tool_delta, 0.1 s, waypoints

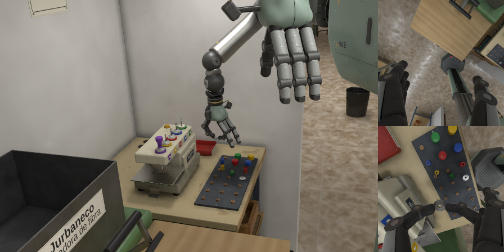R 68 637 1426, 0 100 0, 78 0 -63, 18, tips 0 -20 129, 23 86 141, 0 15 131, -23 86 141. L 139 179 624, 0 100 0, -16 0 99, 126, tips 0 76 145, 23 -74 147, 0 -74 147, -23 -74 147. Base. Camera 803, -3 37 93, 100 7 0

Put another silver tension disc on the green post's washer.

R501463442499500489486t500503499i500500500m500495498r500500500 L500500500500500500500 B500500500
